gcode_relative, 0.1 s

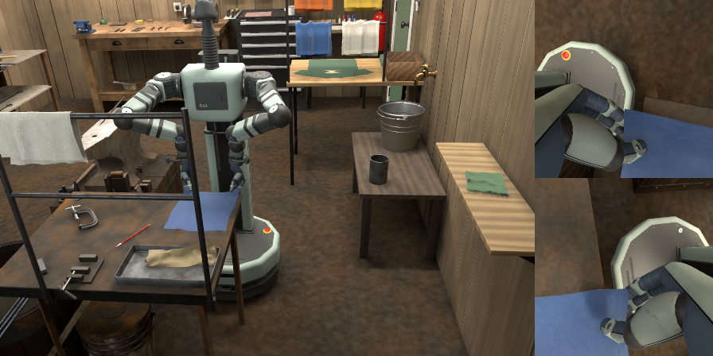R 320 -90 733, 62 38 -69, -59 -36 -73, 10, tips 13 27 104, 17 49 106, 4 50 105, -11 49 102. L 321 103 733, 63 -37 -69, 58 -36 73, 10, tips 13 -27 104, 18 -49 105, 3 -51 105, -11 -49 103. Base. Camera 2023 473 1724, -87 -11 -47, -10 99 -4

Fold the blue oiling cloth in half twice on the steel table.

T1 G91 G1 X-0.1 Y0.1 Z-0.4 A-0.1 B0.4 C0.0 S2.8
T1 M100 (thumb) 0.0 0.9 0.0
T1 M100 (index) 0.0 -3.3 0.0
T1 M100 (middle) 0.0 -1.6 0.0
T1 M100 (ring) 0.0 -2.4 0.0
T2 G91 G1 X-0.3 Y0.3 Z-1.0 A0.1 B0.1 C0.0 S2.1
T2 M100 (thumb) -0.9 -2.0 0.0
T2 M100 (index) 0.0 2.3 0.0
T2 M100 (middle) 0.0 1.5 0.1
T2 M100 (ring) 0.0 3.4 0.0
